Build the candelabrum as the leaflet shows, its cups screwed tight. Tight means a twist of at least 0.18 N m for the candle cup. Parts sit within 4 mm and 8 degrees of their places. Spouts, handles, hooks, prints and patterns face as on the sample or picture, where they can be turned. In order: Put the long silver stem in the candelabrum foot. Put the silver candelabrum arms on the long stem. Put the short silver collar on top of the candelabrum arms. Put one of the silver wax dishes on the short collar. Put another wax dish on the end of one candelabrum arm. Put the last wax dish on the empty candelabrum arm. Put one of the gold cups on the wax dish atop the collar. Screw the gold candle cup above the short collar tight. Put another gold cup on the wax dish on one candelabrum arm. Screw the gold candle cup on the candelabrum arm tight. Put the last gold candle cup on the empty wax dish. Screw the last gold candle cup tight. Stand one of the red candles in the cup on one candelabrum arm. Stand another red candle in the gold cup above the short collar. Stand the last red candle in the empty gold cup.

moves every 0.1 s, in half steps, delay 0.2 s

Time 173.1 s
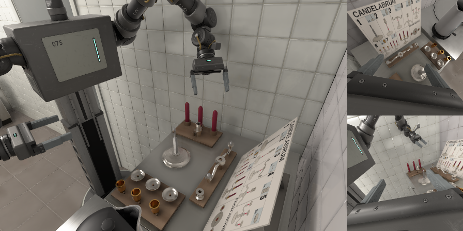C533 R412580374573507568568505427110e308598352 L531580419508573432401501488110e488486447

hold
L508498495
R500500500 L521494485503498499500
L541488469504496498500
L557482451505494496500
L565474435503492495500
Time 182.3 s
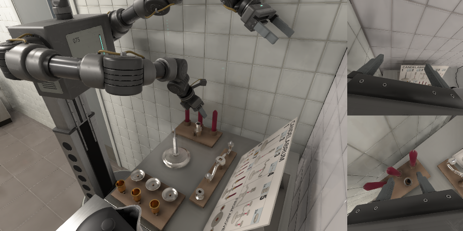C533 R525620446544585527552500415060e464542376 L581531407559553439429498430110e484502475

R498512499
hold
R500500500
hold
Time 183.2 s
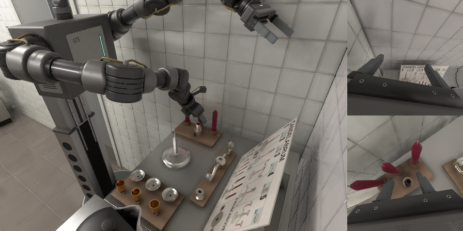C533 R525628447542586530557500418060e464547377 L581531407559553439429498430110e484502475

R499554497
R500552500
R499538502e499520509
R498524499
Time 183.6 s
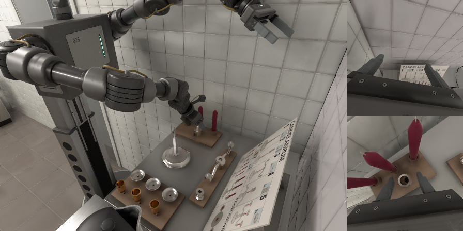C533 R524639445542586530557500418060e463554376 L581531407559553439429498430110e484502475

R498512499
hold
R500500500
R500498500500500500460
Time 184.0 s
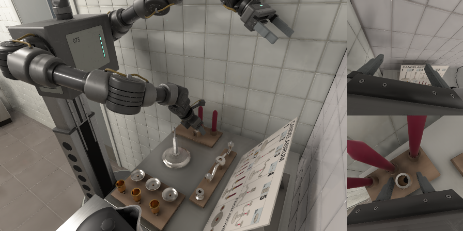C533 R524644445542586530557500418060e463557378 L581531407559553439429498430110e484502475

R500498500500500500460
R500500500500500500460
R500500500500500500460
R499500502500500500460
R499500502500500500490
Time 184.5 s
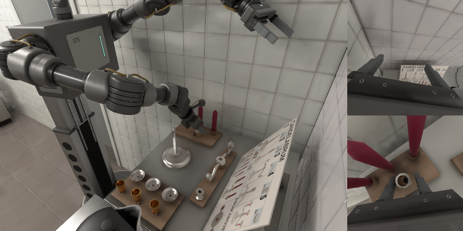C533 R524644445542586530557500418050e463557378 L581531407559553439429498430110e484502475

R499500502500500500490
R500500500500500500490
hold
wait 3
R500484500
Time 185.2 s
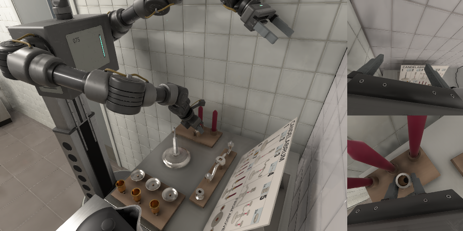C533 R524644445542586530557500418033e463557378 L581531407559553439429498430110e484502475

R498466499
R496440495500502500500
R486424489500504500500
R472412477500510500500
R458408462500516500500
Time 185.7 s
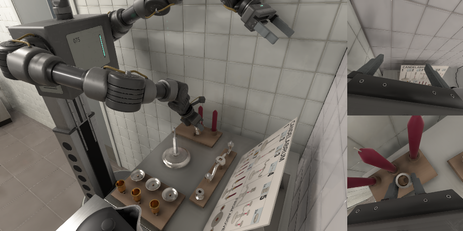C533 R523638444543586529557500418033e463553376 L581531407559553439429498430110e484502475

R448410451500522500500
R443414445500524500500
R438422444500524500500e477430454
R435428442499524502500
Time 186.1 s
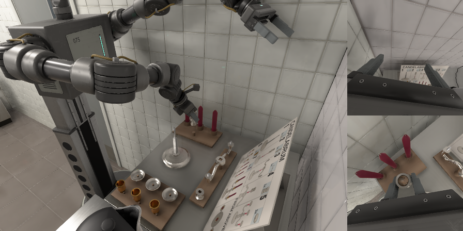C533 R517622439545585526550500413033e460541366 L581531407559553439429498430110e484502475

R433432438499526502500
R430438434500524500500
R429448433500522500500
R427462435499518502500
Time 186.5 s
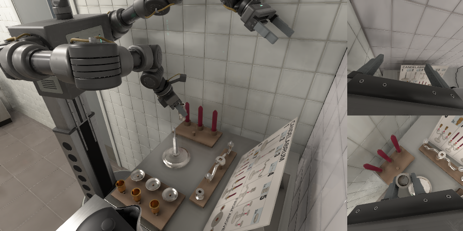C533 R503605425549585516532500405033e455527357 L581531407559553439429498430110e484502475

R442488446499512502500
R458512462
R475522479501504503500
R491520492
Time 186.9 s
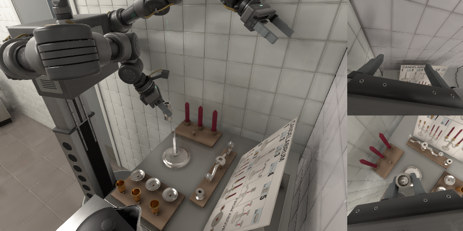C533 R489597413551585510520500402033e448519348 L581531407559553439429498430110e484502475

R498512499500500500500
hold
hold
hold
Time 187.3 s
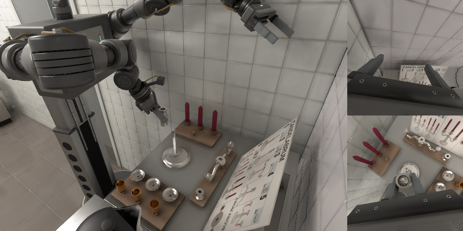C533 R486601410550586510519500402033e446522346 L581531407559553439429498430110e484502475

hold
R514502500
R528506501
R539510501e505512503
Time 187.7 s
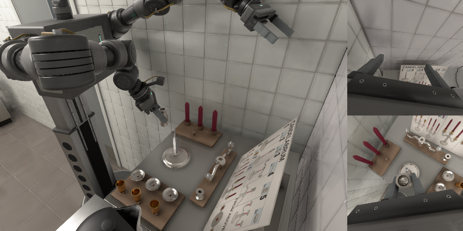C533 R486601410551586510519500402033e446522346 L581531407559553439429498430110e484502475

R541512502e507512507
R532514501
R518514502
R509516501
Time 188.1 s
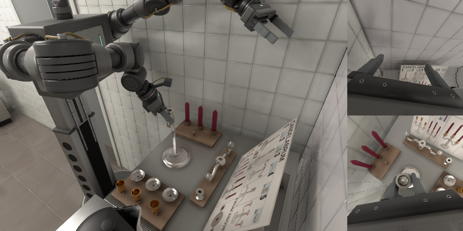C533 R493603410551586510519500402033e447525346 L581531407559553439429498430110e484502475

R502522501
R499536502
R499550502
R500562500
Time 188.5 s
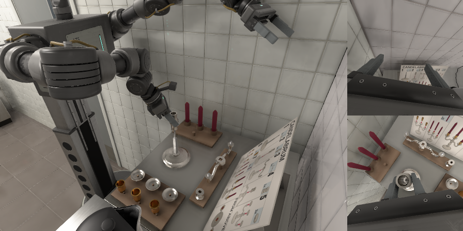C533 R496607410551586510519500402033e448529347 L581531407559553439429498430110e484502475

R498570499
R498572499
R497572501e494558498
R500570500e493552503
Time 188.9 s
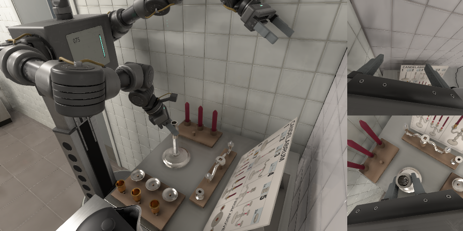C533 R496619410551586510519500402033e448539346 L581531407559553439429498430110e484502475

R500564500
R497548501
R497534501
R498522499
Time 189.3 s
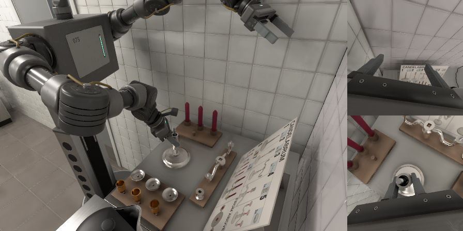C533 R496634410551586510519500402033e447550346 L581531407559553439429498430110e484502475

R498514499
R500506500
hold
hold
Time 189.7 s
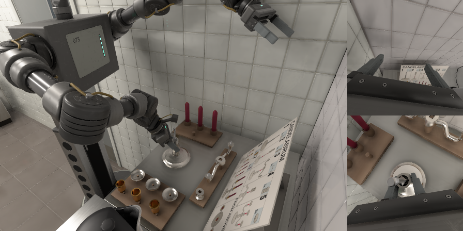C533 R496640410551586510519500402033e446555346 L581531407559553439429498430110e484502475

hold
R499502502500500500517
hold
hold
hold
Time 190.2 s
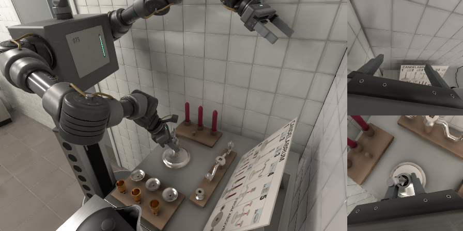C533 R496640410551586510519500402033e446555346 L581531407559553439429498430110e484502475

hold
hold
R498484499
R498466499
R500448500
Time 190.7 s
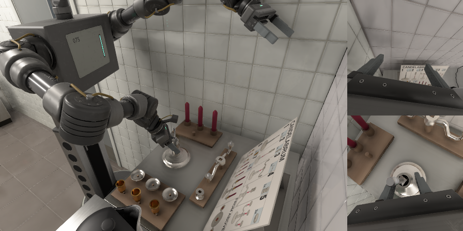C533 R496640410551586510519500402050e446556346 L581531407559553439429498430110e484502475

R504438500
R517434506
R537436509500496500503
R566446508500490500500
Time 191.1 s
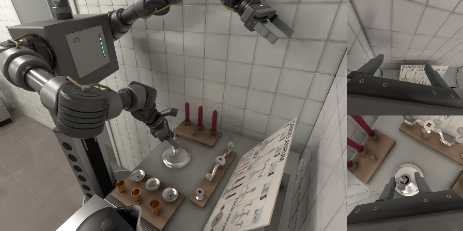C533 R496633410551585510519500402050e447549346 L581531407559553439429498430110e484502475

R591458503500486500506e515468514
R605476491500484500500e514484516
R609492477501482498503e510496514
R605508462501482498500
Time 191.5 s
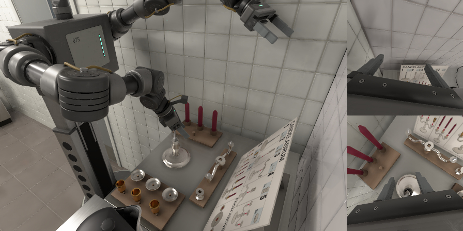C533 R508620412550586513525500403056e450541349 L581531407559553439429498430110e484502475

R595520447499482497503
R583534436499482497500
R569546432501484498500
R547554440501490498500
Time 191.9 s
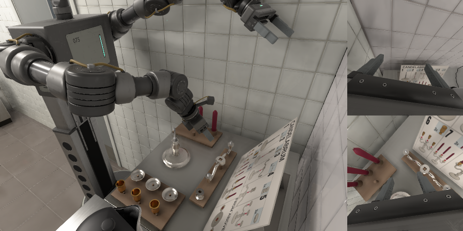C533 R529620405548585519537500407062e452541352 L581531407559553439429498430110e484502475

R529554454499494497500
R512544477
R504530490
R501514498
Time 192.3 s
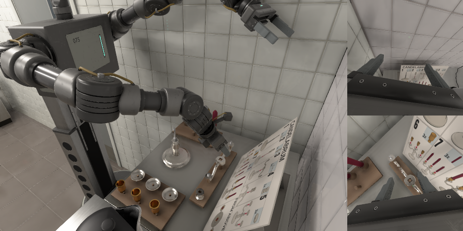C533 R541630393547585524544500410062e454548355 L581531407559553439429498430110e484502475

hold
hold
R498500499
hold
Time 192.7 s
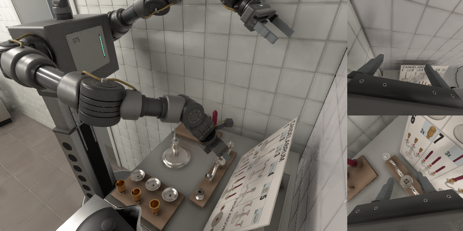C533 R541634392548585524545500411062e454551356 L581531407559553439429498430110e484502475

R497506501
R496520502
R496538502
R497550501
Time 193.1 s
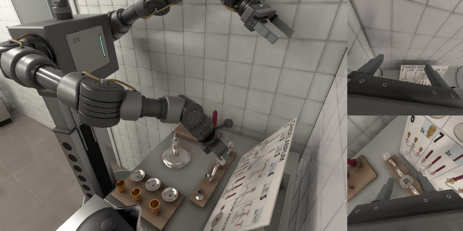C533 R541635392548585523545500411062e454551356 L581531407559553439429498430110e484502475

R499548502
R500534500
R500518500
hold
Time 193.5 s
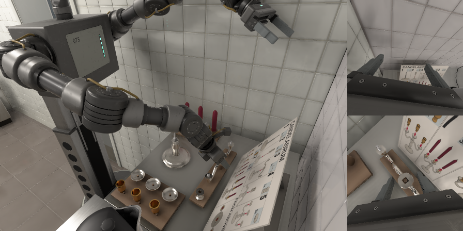C533 R540644392548585524545500411062e454557358 L581531407559553439429498430110e484502475

hold
R498500499500500500460
R500500500500500500460
R500500500500500500460
R500500500500500500460
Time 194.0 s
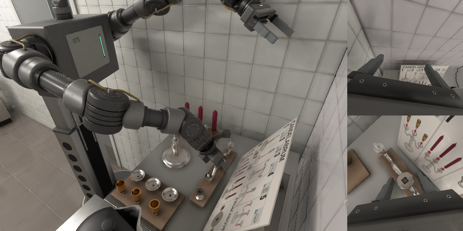C533 R540645392548585523545500411062e454558359 L581531407559553439429498430110e484502475

R500500500500500500460
R500500500500500500490
R500500500500500500490
R500500500500500500490
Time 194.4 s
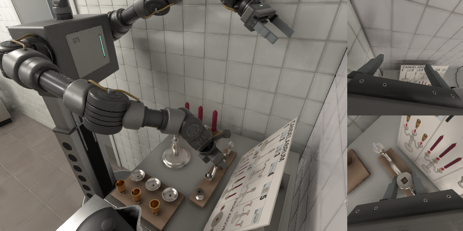C533 R540646392548585524545500411037e454558359 L581531407559553439429498430110e484502475

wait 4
R500482500
R497464501
R490442505
R474428512
R453416522500502500500
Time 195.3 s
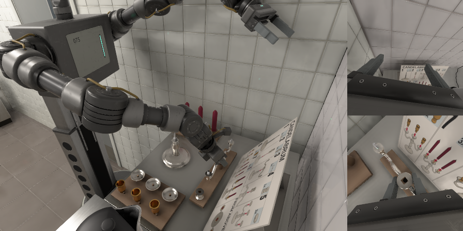C533 R540641392548585523545500410037e454556358 L581531407559553439429498430110e484502475

R434414529
R421416535502504501500e471440453
R415422536502504501500
R409428539
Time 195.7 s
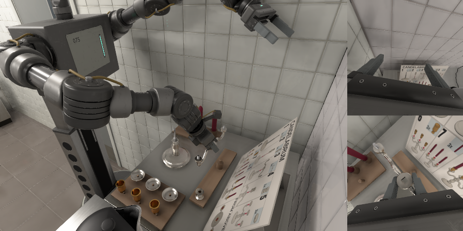C533 R530625396548585522543499410037e449546349 L581531407559553439429498430110e484502475

R405434542500504500500
R404442543
R407456543500504500500
R422484533
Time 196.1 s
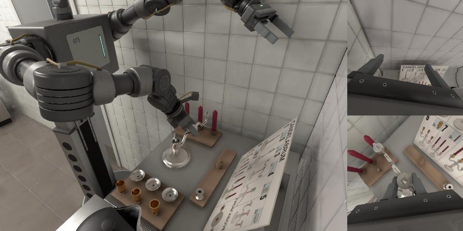C533 R511611404549585521540499408037e444536341 L581531407559553439429498430110e484502475

R441508526
R466520516e505508503
R486522508e503510502
Re500506500
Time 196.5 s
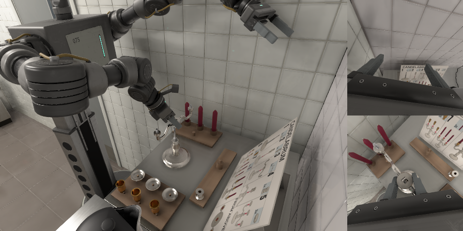C533 R497609410549585520539499408037e443533340 L581531407559553439429498430110e484502475

R497504501
hold
hold
hold
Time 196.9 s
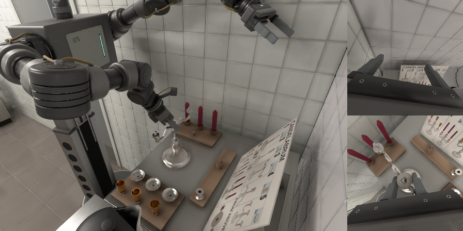C533 R496612411549585520539500408037e443534340 L581531407559553439429498430110e484502475

R500506500
R500514500
R497520501
R497524501
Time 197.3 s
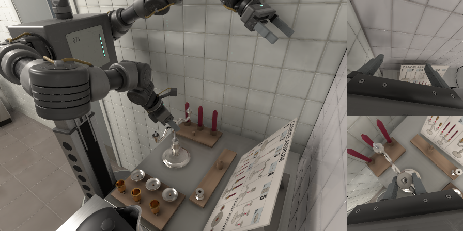C533 R496613411549585520539500408037e443535340 L581531407559553439429498430110e484502475

R499536502
R500550500
R500552500
R498544499
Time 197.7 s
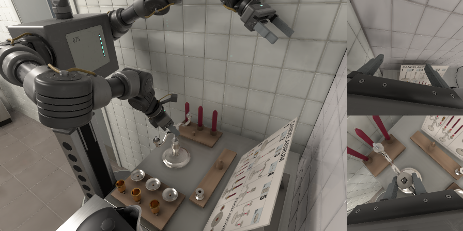C533 R496619411549585520539500408037e443540340 L581531407559553439429498430110e484502475

R497530501
R497520501
R499514502
R497514501
